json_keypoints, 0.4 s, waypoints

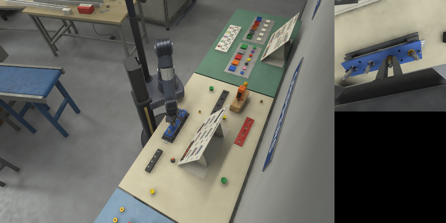R -37 -315 82, 0 0 -100, -79 -61 0, 16. Base. Camera -299 -1101 1356, 17 57 -81, 92 -39 -9
{"arm": {"points": [-36.8, -314.7, 202.2, -22.8, -303.9, 82.2, -51.2, -325.6, 82.2]}, "base": [0.0, 0.0, 0.000]}

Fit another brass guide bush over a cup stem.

{"arm": {"points": [-36.3, -315.4, 192.8, -28.7, -308.8, 72.8, -44.6, -320.9, 72.8]}, "base": [0.6, 0.1, 0.001]}
